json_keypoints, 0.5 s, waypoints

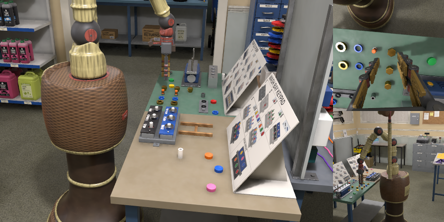R 317 300 913, 1 -1 -100, -27 96 -1, 47. Base. Camera 736 -1305 1498, -22 87 -43, 97 26 2
{"arm": {"points": [316.6, 301.9, 1033.1, 326.5, 268.3, 913.5, 308.1, 332.5, 912.6]}, "base": [0.0, 0.0, 0.000]}

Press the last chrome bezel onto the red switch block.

{"arm": {"points": [287.3, 504.8, 1020.4, 296.6, 473.1, 900.3, 278.2, 537.3, 900.5]}}
